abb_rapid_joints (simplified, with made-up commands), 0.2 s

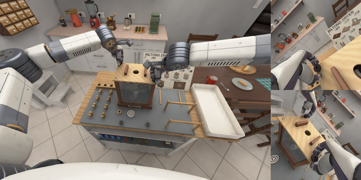R joints 114 32 -115 114 68 -55 72, 536 -54 310, 0 -1 -100, 94 34 0, 33, tips 15 23 124, 24 71 126, 6 71 125, -10 40 65, -22 40 58. L joints 91 38 -87 88 61 -70 54, 674 168 310, 0 0 -100, -100 1 0, 34, tips 15 -22 124, 24 -71 126, 6 -71 125, -10 -40 64, -21 -39 58. Torso joints 863. Base. Head 6 50. Camera 126 9 691, 64 7 -76, 11 -99 0
T_ROB_R: MoveAbsJ [114.3,32.5,-114.7,113.9,68.1,-55.5,71.5], v10, fine, tool0;
T_ROB_R: g_MoveTo 33.1;
T_ROB_R: Set_thumb [15.0,22.7,124.2];
T_ROB_R: Set_index [24.0,70.8,125.8];
T_ROB_R: Set_middle [6.2,70.8,125.5];
T_ROB_R: Set_ring [-9.7,40.0,64.8];
T_ROB_R: Set_little [-21.7,39.9,57.7];
T_ROB_L: MoveAbsJ [90.7,37.8,-87.5,88.2,61.3,-69.6,54.2], v10, fine, tool0;
T_ROB_L: g_MoveTo 33.6;
T_ROB_L: Set_thumb [15.1,-22.3,124.1];
T_ROB_L: Set_index [23.9,-70.8,125.5];
T_ROB_L: Set_middle [6.1,-70.8,124.8];
T_ROB_L: Set_ring [-10.0,-40.1,64.3];
T_ROB_L: Set_little [-21.3,-39.0,58.0];
Set_torso [863.3];
Set_base [0.0,0.0,0.0];
Set_head [6.1,49.7];

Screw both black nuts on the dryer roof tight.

T_ROB_R: MoveAbsJ [113.9,36.1,-115.8,110.0,81.9,-41.6,37.9], v80, fine, tool0;
T_ROB_R: g_MoveTo 32.9;
T_ROB_R: Set_thumb [15.0,22.5,124.3];
T_ROB_R: Set_index [23.9,70.7,125.8];
T_ROB_R: Set_middle [6.2,70.9,125.5];
T_ROB_R: Set_ring [-9.6,39.8,65.9];
T_ROB_R: Set_little [-21.6,40.0,57.9];
T_ROB_L: MoveAbsJ [91.4,32.2,-88.6,86.0,55.2,-83.2,77.4], v150, fine, tool0;
T_ROB_L: g_MoveTo 33.7;
T_ROB_L: Set_thumb [14.7,-22.1,124.2];
T_ROB_L: Set_index [23.9,-71.2,125.6];
T_ROB_L: Set_middle [6.1,-70.7,124.9];
T_ROB_L: Set_ring [-10.0,-40.1,65.6];
T_ROB_L: Set_little [-21.0,-39.1,59.1];
